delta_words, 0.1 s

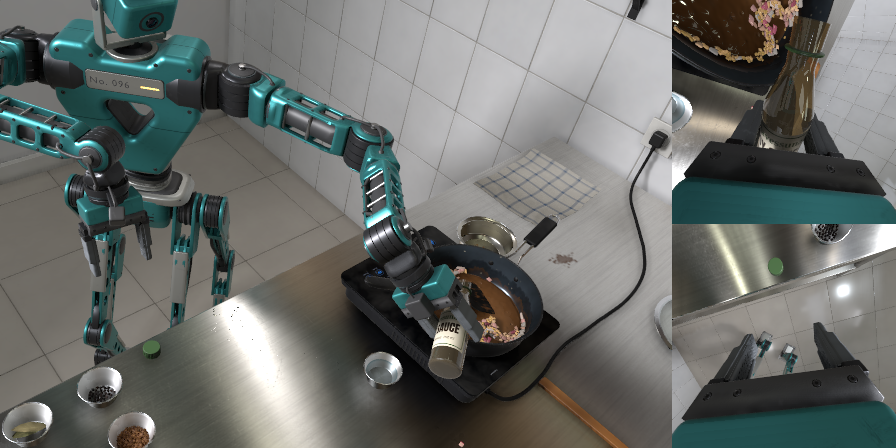R -262 828 808, 13 97 -19, -82 0 -58, 80. L 319 795 679, 69 65 -30, 59 -76 -29, 54. Camera 1838, 9 65 75, 99 -14 0

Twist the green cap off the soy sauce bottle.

R right 0 L up 3 tipnear 3 tipleft 1 close 6
